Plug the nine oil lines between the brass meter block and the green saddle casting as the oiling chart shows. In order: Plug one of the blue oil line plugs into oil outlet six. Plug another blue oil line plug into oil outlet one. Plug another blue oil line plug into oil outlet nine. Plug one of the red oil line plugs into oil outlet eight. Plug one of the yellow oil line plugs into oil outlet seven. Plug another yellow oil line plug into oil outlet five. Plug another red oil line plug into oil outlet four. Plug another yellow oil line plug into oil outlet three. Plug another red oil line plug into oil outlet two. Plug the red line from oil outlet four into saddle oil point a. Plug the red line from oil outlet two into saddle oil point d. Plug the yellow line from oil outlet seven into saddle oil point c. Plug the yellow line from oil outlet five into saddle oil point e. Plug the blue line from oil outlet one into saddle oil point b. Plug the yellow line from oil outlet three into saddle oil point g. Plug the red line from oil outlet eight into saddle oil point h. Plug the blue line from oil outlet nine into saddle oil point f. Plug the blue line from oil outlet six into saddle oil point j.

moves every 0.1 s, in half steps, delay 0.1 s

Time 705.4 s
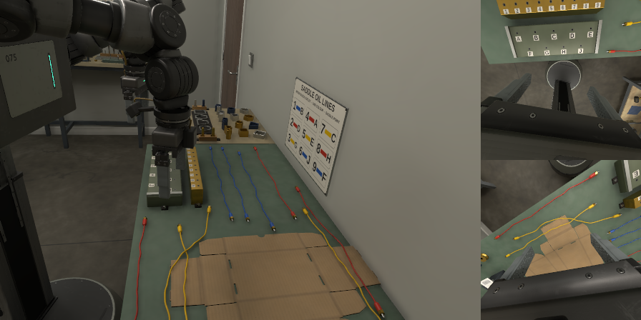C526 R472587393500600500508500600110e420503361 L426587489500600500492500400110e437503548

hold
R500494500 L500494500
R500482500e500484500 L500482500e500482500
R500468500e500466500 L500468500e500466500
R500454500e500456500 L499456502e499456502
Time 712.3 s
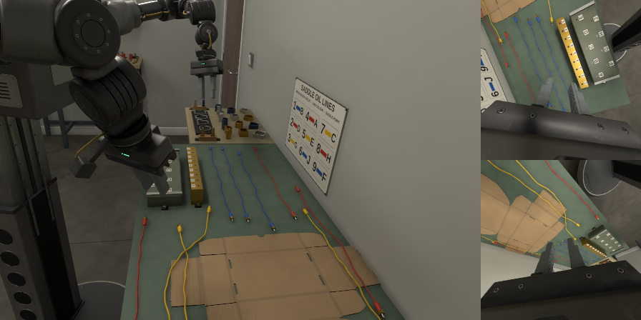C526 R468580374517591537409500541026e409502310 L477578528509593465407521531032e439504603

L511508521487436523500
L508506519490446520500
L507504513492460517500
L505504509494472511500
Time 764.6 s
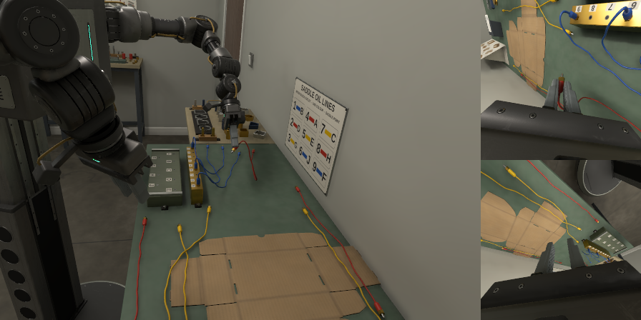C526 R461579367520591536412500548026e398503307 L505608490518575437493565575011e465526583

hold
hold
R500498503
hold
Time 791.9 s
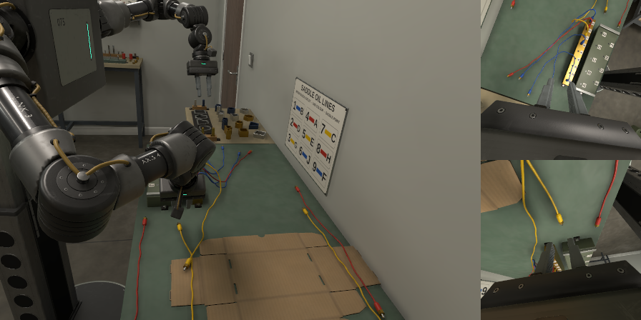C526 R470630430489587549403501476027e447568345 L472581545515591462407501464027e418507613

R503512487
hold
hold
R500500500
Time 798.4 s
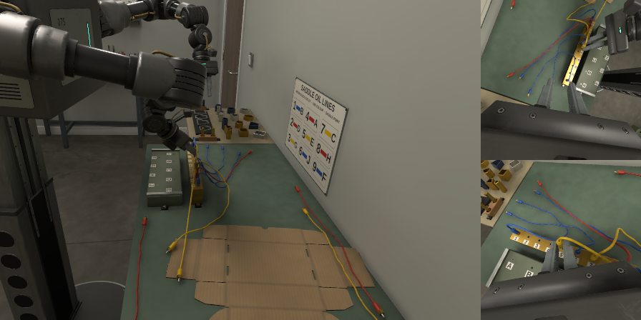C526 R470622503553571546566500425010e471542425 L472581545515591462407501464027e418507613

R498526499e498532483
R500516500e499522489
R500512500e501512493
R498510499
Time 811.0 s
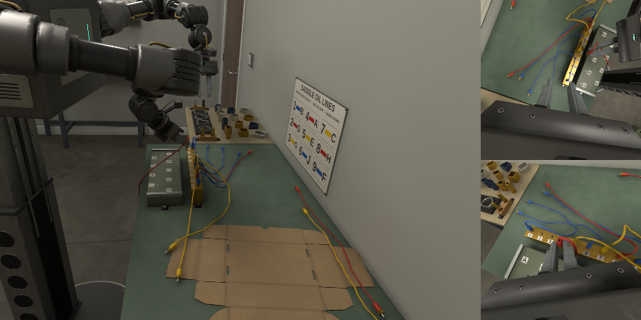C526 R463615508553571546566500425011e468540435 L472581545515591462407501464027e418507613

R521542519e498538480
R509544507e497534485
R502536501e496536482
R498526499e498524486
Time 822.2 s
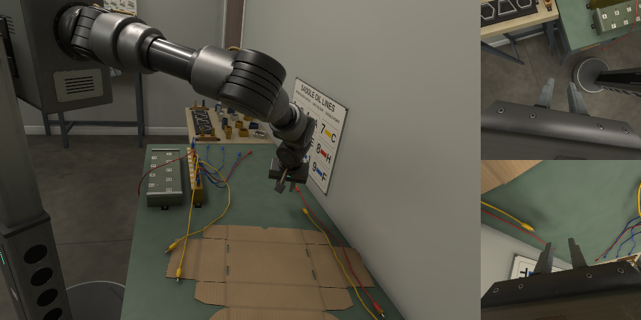C526 R550629463508586550402499517029e508532391 L370581599539591487468501405027e282507601

R573512476
R549512480
R533506487
R518504494498502499500
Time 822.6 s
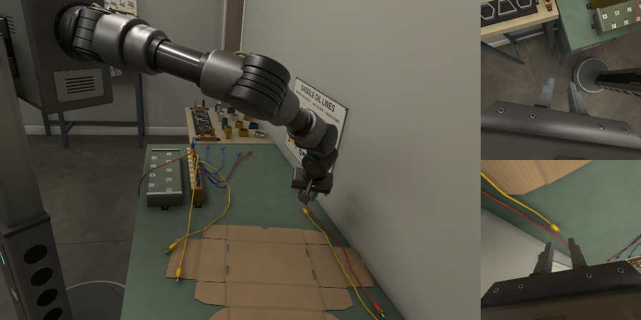C526 R564632458508586550401500517029e511535398 L370581599539591487468501405027e282507601

R507502498
hold
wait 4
R502500501
hold
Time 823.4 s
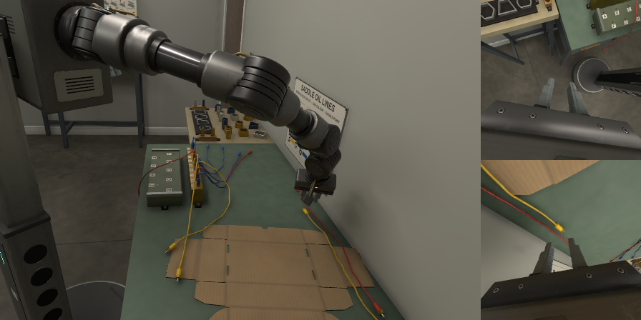C526 R566632458509587549402500518029e512535400 L370581599539591487468501405027e282507601

hold
hold
R500510503508498499500
R503520510517496498496
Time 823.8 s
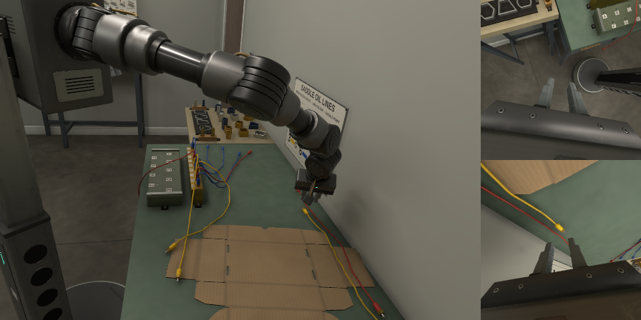C526 R566632458509586550402500518029e512536400 L370581599539591487468501405027e282507601

R503530515522494497500
R502536520525492497496
R502544520527494495500
R502546517524494496500
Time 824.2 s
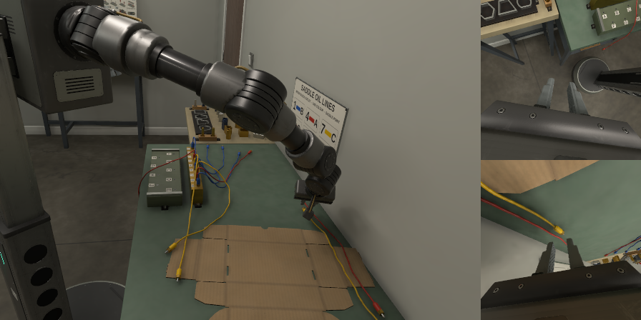C526 R567639462508576564401499513024e511543402 L370581599539591487468501405027e282507601

R499538507
R499526502504500498500
R499514502
R497508500
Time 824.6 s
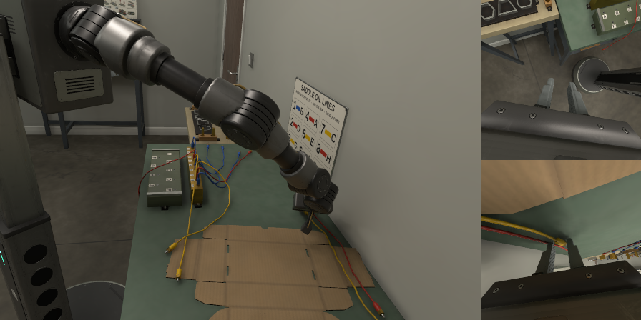C526 R567647463507571570401500511024e510554407 L370581599539591487468501405027e282507601

hold
R500502500
R502502501500500500477
hold
hold
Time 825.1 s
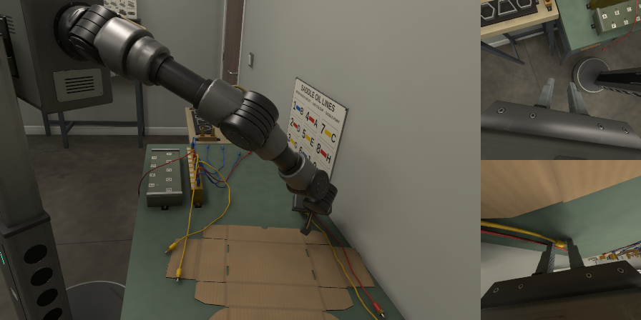C526 R567647463508571570401500511024e509555407 L370581599539591487468501405027e282507601

hold
hold
hold
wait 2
R485474496
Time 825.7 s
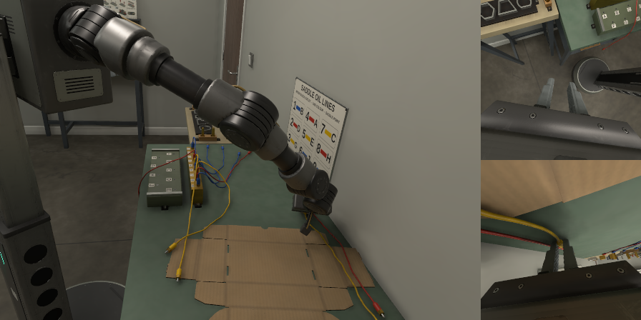C526 R567647463508570570401500511010e509555407 L370581599539591487468501405027e282507601

R469442494
R461412485498498499500
R459396481500494497500
R470386477499490492500
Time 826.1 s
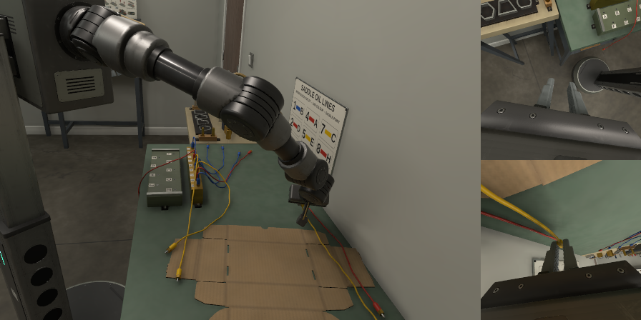C526 R562637462508571570401501511010e509543396 L370581599539591487468500405027e282507601

R484384475500488487500
R497384472498486486500
R503386470498484486500
R506384467498484486500
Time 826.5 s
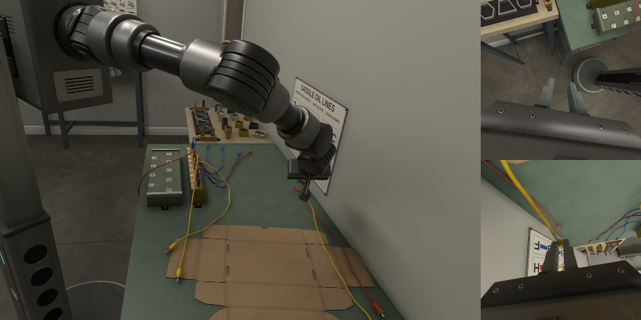C526 R558612456509571570401510503010e503527382 L370581599539591487468501405027e282507601

R505386468498484483500
R505384468498484483500e472478468
R505382468498484483500
R506384469497484485500
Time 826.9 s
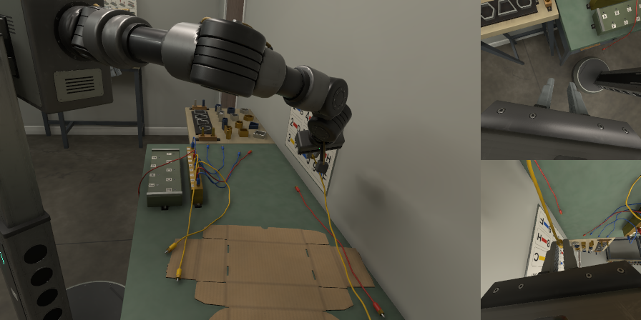C526 R559587449510571570403522491010e496519373 L370581599539591487468501405027e283507601

R505386471497484485500
R504384472498484483500
R498388483496482482500
R483410522496480479500
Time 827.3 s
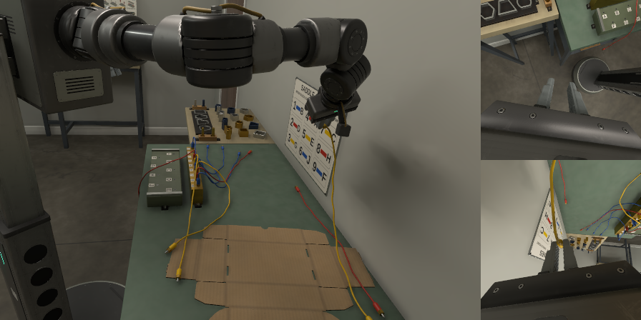C526 R560562443511571570408534480010e493515370 L370581599539591487468501405027e282507601

R467436565496478476500
R458474592496480479500
R456504605498482480500
R455518609498484483500
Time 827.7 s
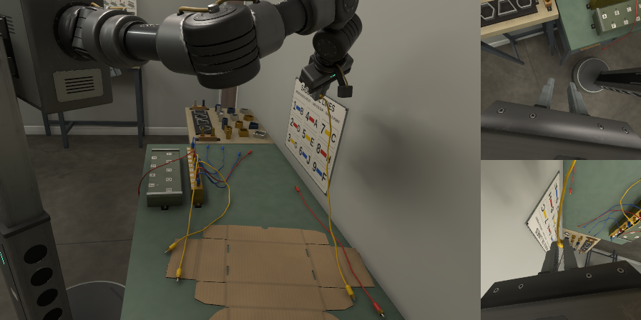C526 R554548453513572569419547465010e495514372 L370581599539591487468501405027e283507601

R455522607498486483500
R456522605498486483500
R454520604497484485500
R460518593497486488500
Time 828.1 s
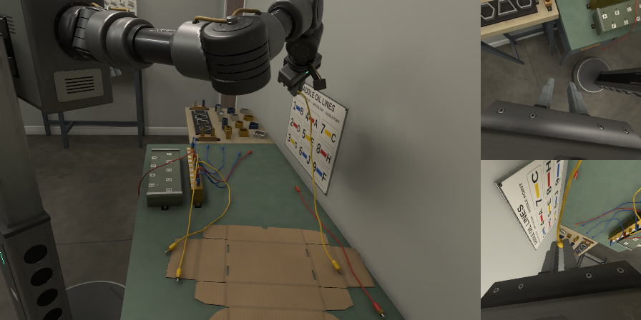C526 R544553477514571569431557456010e501518379 L370581599539591487468501405027e283507601

R467514578499490489500
R474510559499492492500
R481508541499494494500
R487506523501496496500
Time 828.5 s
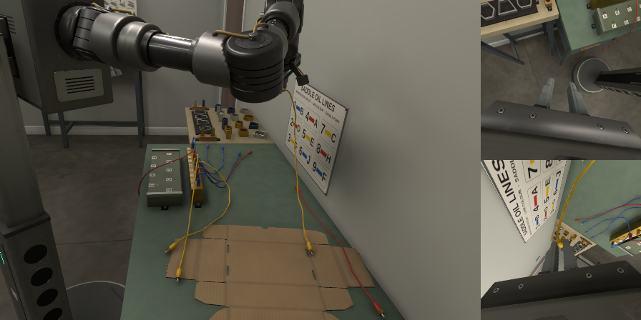C526 R536556495515571568440561449010e509524391 L370581599539591487468500405027e283507601

R493502512500498497500
Re505494504
hold
R500500500
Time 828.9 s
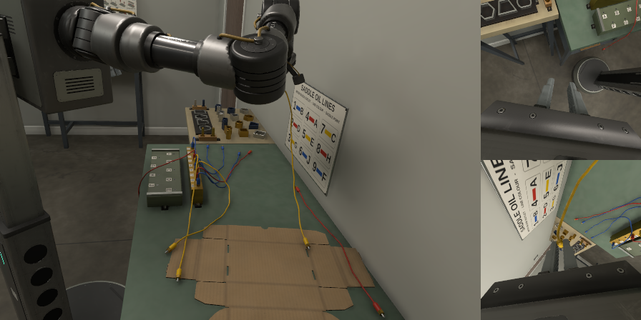C526 R534557498515571568442562447010e510524394 L370581599539591487468501405027e282507601

hold
hold
hold
hold
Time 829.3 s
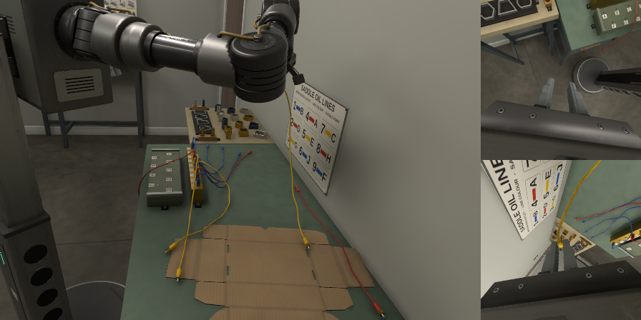C526 R534557498515571569442562448010e510524394 L370581599539591487468501405027e282507601

hold
hold
hold
B500500495
B500500483
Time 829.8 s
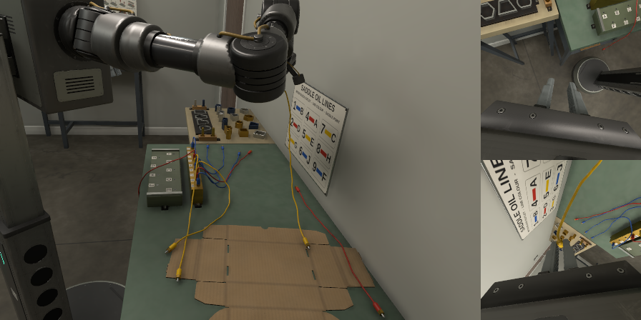C526 R534557498515571568442562448010e510524394 L370581599539591487468501405027e282507601

B500500466
R502500494 L504498498 B500500452
L505498497 B500500441
B500500436
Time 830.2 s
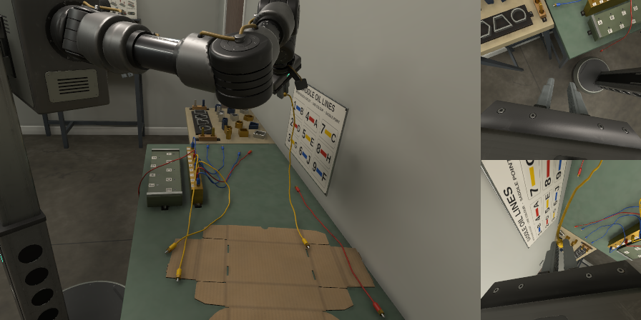C526 R537557478523571566436562454010e503524381 L386581598537591483457500410027e296507608

R500500497 L501500498 B500500432
B500500432
B500500436
B500500445
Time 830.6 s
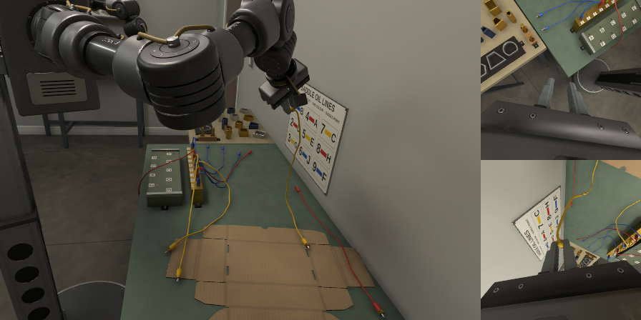C526 R537557442536571560428562469010e483524354 L413581590533591476440500420027e327507619

B500500457
B500500471
R499498504 L496500502 B500500486
R499498507 L495500503
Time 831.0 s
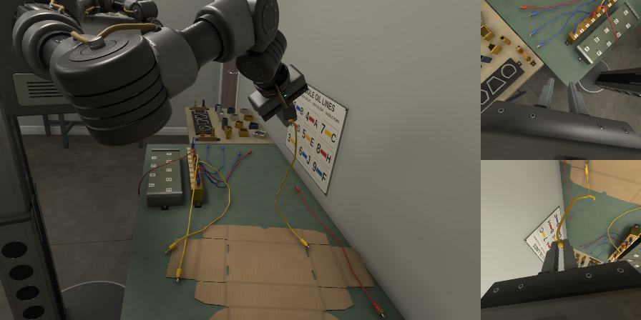C526 R533557421542571556425562477010e467524338 L428581582530591472431501428027e349507622

hold
hold
hold
hold
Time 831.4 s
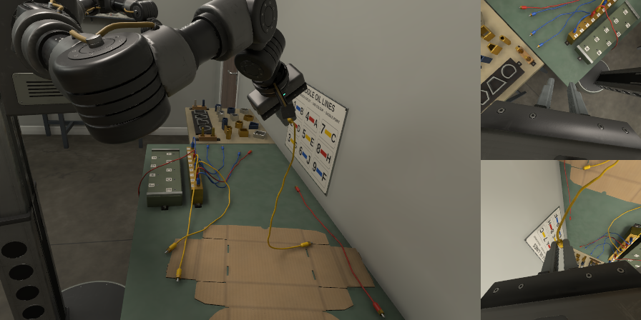C526 R533557422543571556425562477010e467524338 L427581583530591472431500428027e349507622

hold
hold
hold
hold
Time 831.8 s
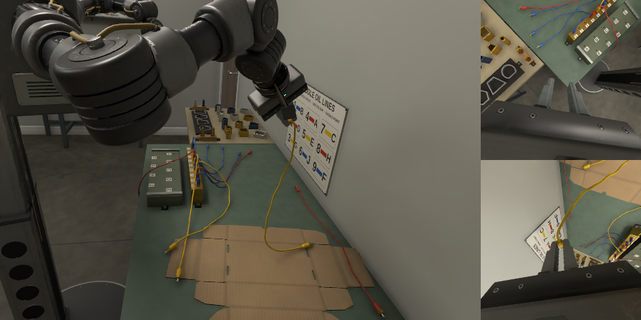C526 R534557422542571556425562477010e467524338 L428581583530591472431501428027e349507622

hold
hold
hold
hold
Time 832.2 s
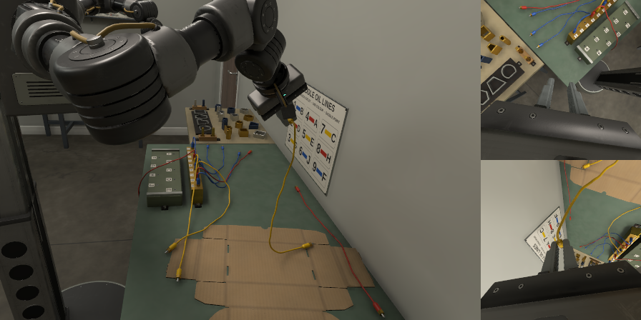C526 R533557422542571556425562477010e467524338 L427581583530591472431501428027e349507622

hold
hold
R501502506500498497500
R503512532497490488500
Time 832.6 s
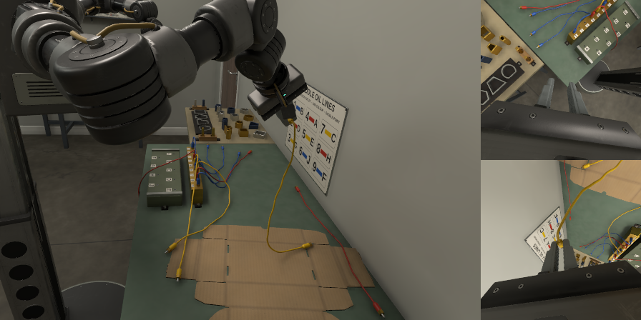C526 R533557422543571556425563477010e467524338 L427581583530591472431501428027e349507622

R503524564493480477500
R506534593487472467500
R505542613485466460500
R502544621485466455500
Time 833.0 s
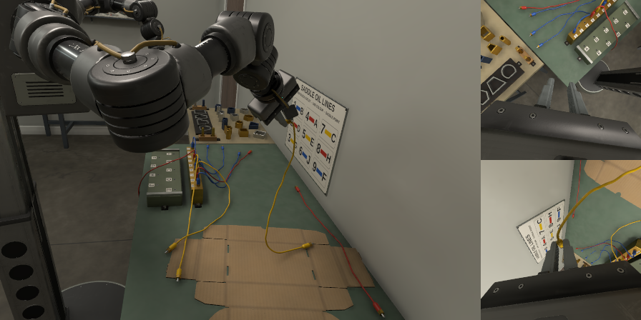C526 R534563438546567559444573461010e473528343 L427581583530591472431501428027e349507622

R494542618485468455500
R481540612486470456500
R467538614486472456500
R458538612485474458500e531556570
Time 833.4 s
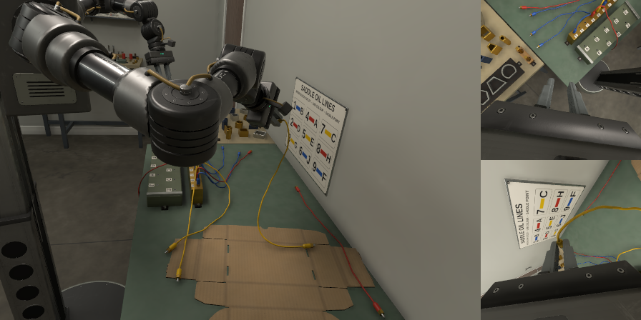C526 R532572463552557563482580443010e483540357 L428581583530591472431501428027e349507622

R452538610484476459500
R443538602484478462500
R430538595482480465500
R419536587480482467500
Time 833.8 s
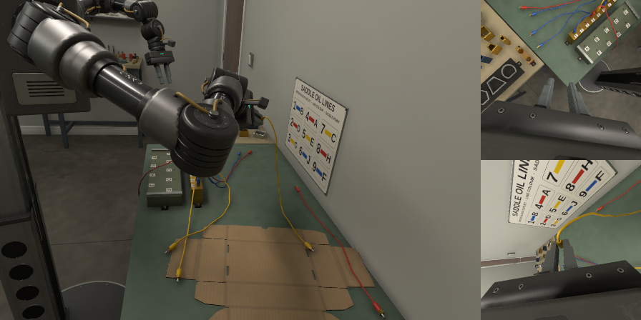C526 R521581487556550566516572432010e489553374 L428581583530591472431500428027e349507622

R414536577479484468500e499566583
R403538566475484470500
R401536555473486476500
R426524536480490484500e481550576
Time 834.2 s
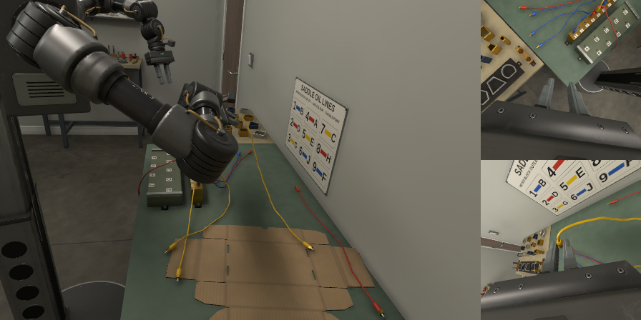C526 R501589503559548565539553425010e489567392 L427581583530591472431501428027e349507622

R453514524486492492500e454580565
R469510511491496495500e408624562
R475510503491498495500e382632560
R474512500491498495500e389602548
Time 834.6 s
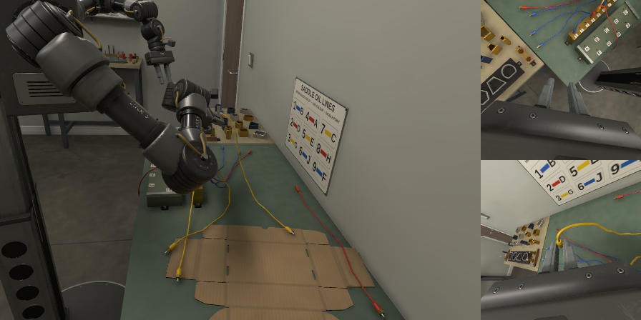C526 R491592508559551563547542422010e478586408 L428581583530591472431500428027e349507622

R472510503491498495500e421562532
R472510506491498495500e452536523
R465512508488496496500e445534528
R434522507478490493500e398552542
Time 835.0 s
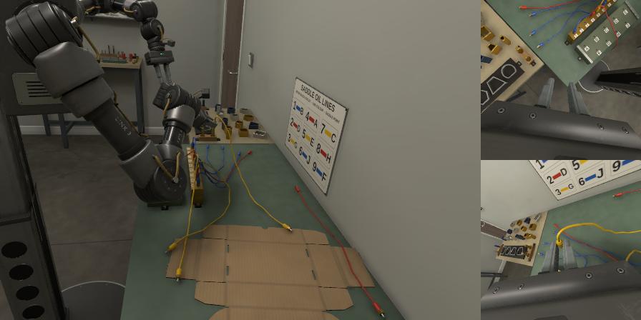C526 R484595509559553560550534420010e460602416 L427581583530591472431501428027e349507622

R398532504465484490500e372556553
R379534499458480492500e378542549
R382540499457480494500e401526539
R422554505470484497500
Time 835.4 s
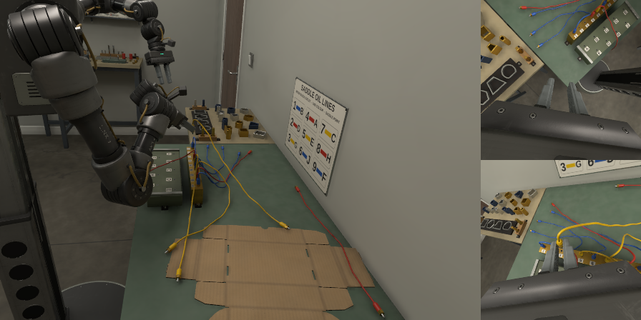C526 R462602509555565552561510422010e435612425 L427581583530591472431501428027e349507622

R469564514483490499500
R497554513492494501500
R507532508
R505514504
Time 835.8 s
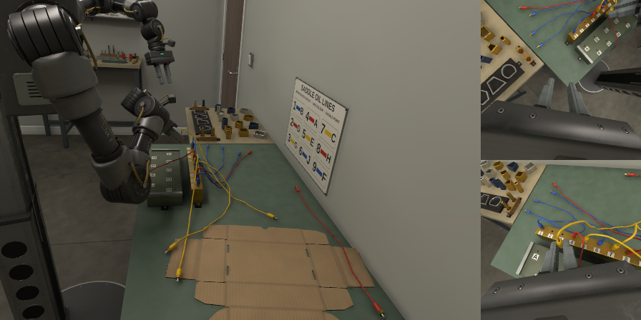C526 R456613512553570547566500425010e434612427 L428581583530591472431500428027e349507622

R499506502
R497502500
hold
R503502500
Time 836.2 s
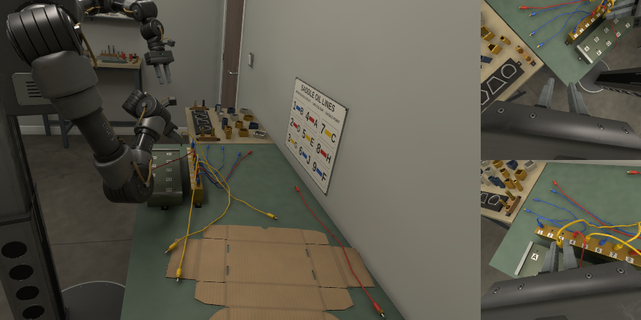C526 R456615512553571547567500425010e436612427 L427581583530591472431501428027e349507622

hold
hold
hold
hold
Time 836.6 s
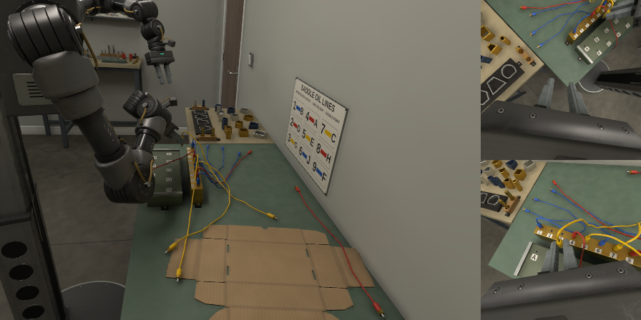C526 R456615512553571547567500425010e437611426 L428581583530591472431500428027e349507622

R498498499
hold
hold
hold
R511500511
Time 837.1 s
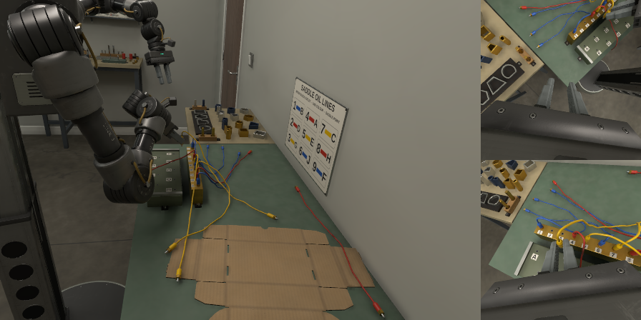C526 R456615512553571547567500425010e436612426 L428581583530591472431500428027e349507622

R526502523
R538506532
R543512536
R532526530
